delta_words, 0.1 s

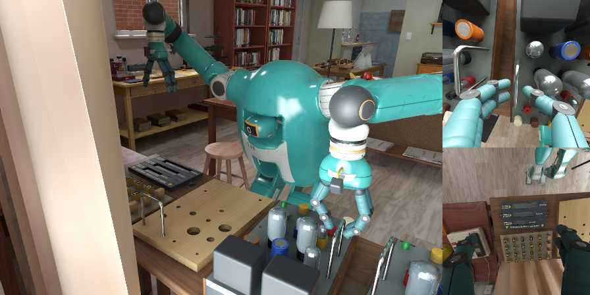R -219 200 1118, 0 100 0, 75 0 -66, 126, tips 0 -75 146, 12 74 147, -12 74 147. L 234 361 523, 5 100 -3, -83 6 55, 20, tips 0 19 146, 12 -17 146, -12 -17 146. Base. Camera 520, 0 36 93, 100 -1 0

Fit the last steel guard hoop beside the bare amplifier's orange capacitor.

R right 0 L up 5 open 1t500501500i500500500m500500500
